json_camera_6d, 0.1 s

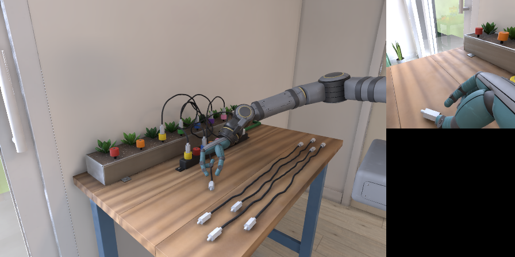R 54 127 664, -1 89 -46, -99 6 12, 8, tips 13 25 104, 13 54 105, 5 37 62. Base. Camera 354, -1 -95 -30
{"arm": {"position": [0.054, 0.127, 0.664], "rotation": [-0.137, -0.459, -0.878, -0.991, 0.057, 0.125], "gripper": 0.008, "thumb": [0.013, 0.025, 0.104], "index": [0.013, 0.054, 0.105], "middle": [0.005, 0.037, 0.062]}, "base": [0.000, 0.000, 0.000]}

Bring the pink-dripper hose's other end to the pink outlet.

{"arm": {"position": [0.052, 0.135, 0.657], "rotation": [-0.204, -0.453, -0.868, -0.977, 0.150, 0.152], "gripper": 0.009, "thumb": [0.013, 0.023, 0.105], "index": [0.012, 0.056, 0.106], "middle": [0.005, 0.036, 0.063]}, "base": [0.000, 0.000, 0.000]}
